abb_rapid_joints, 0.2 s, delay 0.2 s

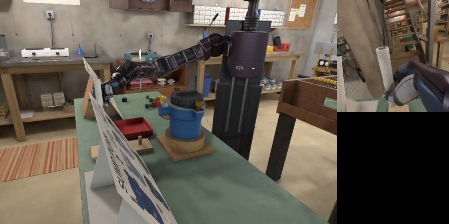R joints 47 56 -27 63 -142 42 -92, 647 -518 983, 75 27 -60, 33 -94 0, 15, tips 13 25 104, 20 53 105, 5 53 105, -8 34 50, -18 33 45. Torso joints 647. Base. Camera 1279 -138 1245, -91 -20 -37, -23 97 3
MoveAbsJ [46.8,55.9,-26.9,63.2,-142.1,41.7,-91.7], vmax, fine, tool0;
g_MoveTo 15.2;
Set_thumb [12.8,25.3,103.9];
Set_index [19.7,53.1,105.2];
Set_middle [5.1,53.1,104.8];
Set_ring [-7.9,33.6,50.2];
Set_little [-17.6,33.2,45.3];
Set_torso [647.0];
Set_base [0.0,0.0,0.0];

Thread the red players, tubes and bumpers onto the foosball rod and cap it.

MoveAbsJ [52.2,64.9,-24.4,74.1,-124.2,56.0,-107.6], vmax, fine, tool0;
g_MoveTo 0.5;
Set_thumb [13.5,35.8,100.8];
Set_index [18.9,48.5,103.7];
Set_middle [5.0,47.5,102.3];
Set_ring [-8.4,34.1,48.4];
Set_little [-17.8,34.3,43.3];
Set_torso [648.2];
Set_base [-0.1,0.0,0.0];
